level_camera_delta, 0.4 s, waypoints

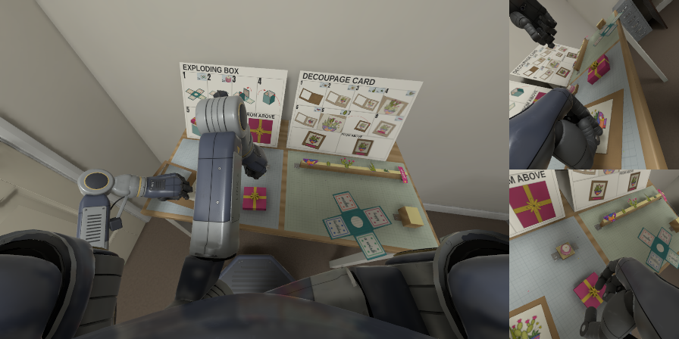R -38 413 278, -40 92 2, 87 37 32, 16, tips 17 25 106, 17 69 108, 6 43 74, -10 40 66, -22 39 60. L -236 545 251, 23 95 21, -96 26 -13, 0, tips 21 -44 80, 18 -46 123, 6 -44 74, -10 -40 66, -22 -38 60. Base. Head 0 56. Camera 580, 0 83 56, 100 0 0

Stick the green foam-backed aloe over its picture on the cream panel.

R500500500500500500499t500500501i500500500m500500500r500500501l500500500 L490513487514507501500t500500500i500500500m500500500r500501500l500500500 B500500500
